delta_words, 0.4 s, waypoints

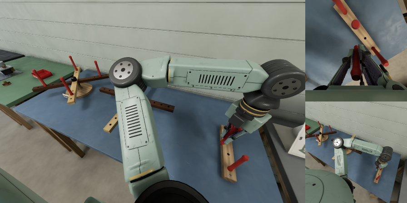R 282 375 220, 1 100 1, 45 0 -89, 11. Base. Head 23 42. Camera 502, 0 67 74, 100 0 0

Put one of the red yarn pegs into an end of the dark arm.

R left 122 up 37 away 75 ccw 9 tipleft 1 close 3
